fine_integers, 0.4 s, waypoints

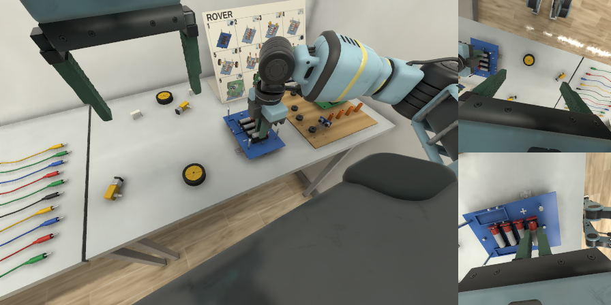R 481 -282 819, 0 0 -100, -100 6 0, 13. L 431 -34 1059, 0 0 -100, 0 100 0, 110. Base. Camera 210 -34 1198, 52 -27 -81, -46 -89 0
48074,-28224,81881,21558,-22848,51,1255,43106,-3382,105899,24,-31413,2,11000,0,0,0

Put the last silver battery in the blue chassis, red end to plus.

48071,-28211,81117,21565,-22848,53,0,43099,-3377,105903,24,-31414,3,11000,0,0,0
